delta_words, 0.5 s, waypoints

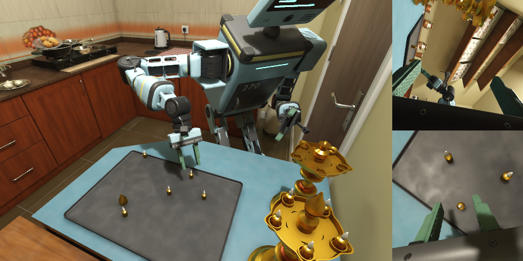R -26 501 527, 20 88 -43, -92 1 -40, 46. L 361 456 697, -56 -21 -80, 25 -96 8, 110. Base. Camera 578, -1 56 83, 100 1 0

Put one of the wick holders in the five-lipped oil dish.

R down 9 near 1 tipaway 0 close 17 L right 0 B500500500
